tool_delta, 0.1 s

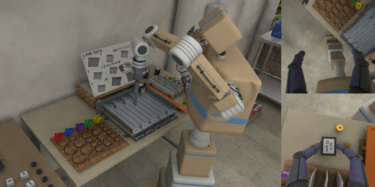R 472 1052 1646, 39 87 -31, -63 0 -78, 40, tips 0 -27 147, 0 30 146. L 41 675 1023, 0 100 0, 3 0 100, 126, tips 0 75 146, 0 -74 147. Base. Camera 1105, 5 55 83, 100 -9 0

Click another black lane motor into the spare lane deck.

R499501500500500500484t500507497i500487497 L500500500
